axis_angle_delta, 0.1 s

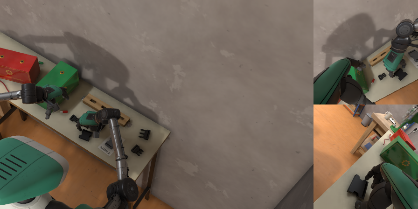R 524 111 820, 0 2 -100, -17 99 2, 37, tips 15 11 124, 15 82 125, 6 43 74, -10 40 65, -21 39 59. L 454 199 1035, 0 0 -100, -100 0 0, 96, tips 15 12 123, 23 -106 124, 6 -106 125, -10 -40 66, -21 -39 59. Camera -225 -524 2455, 53 23 -82, 51 -86 9

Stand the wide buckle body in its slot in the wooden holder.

right position: 0.0 0.0 -0.6; rotation: 0.43 -0.64 0.64 0.1; gripper: 3.8; thumb: 0.0 -0.2 0.0; index: 0.0 0.3 0.0; middle: 0.0 0.0 0.1; ring: 0.0 0.0 0.0; little: 0.0 0.0 0.0
left position: 0.0 0.0 0.0; thumb: 0.0 0.0 0.0; index: -0.1 0.0 0.0; middle: 0.0 0.0 0.0; ring: 0.0 0.0 0.0; little: 0.0 0.0 0.1
